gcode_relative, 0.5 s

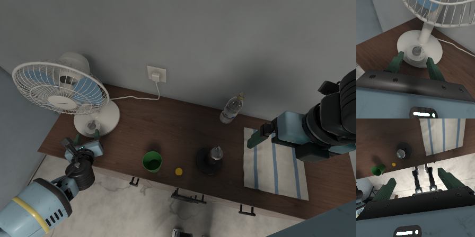R 431 29 383, 0 0 -100, 0 -100 0, 110. L 431 624 88, 72 47 -50, 54 -84 -2, 60. Camera 270 248 745, 44 5 -89, 22 -97 6

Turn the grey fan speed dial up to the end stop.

T2 G91 G1 X6.5 Y-6.4 Z0.1 A0.0 B-0.1 C3.0 S50.4
